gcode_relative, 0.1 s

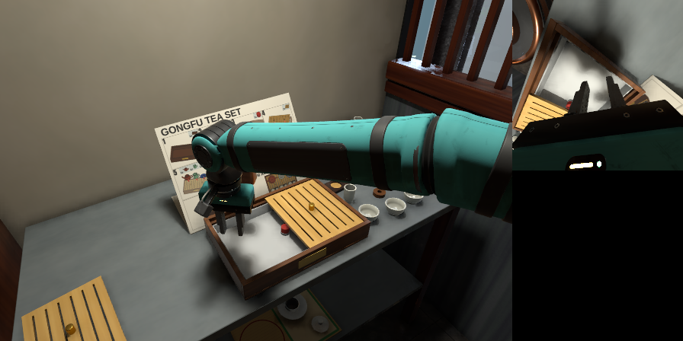R 584 257 904, 1 -1 -100, 60 80 0, 32. Camera 75 397 1425, 76 -32 -57, -42 -90 -6

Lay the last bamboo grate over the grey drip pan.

G91 G1 X-2.2 Y29.3 Z0.1
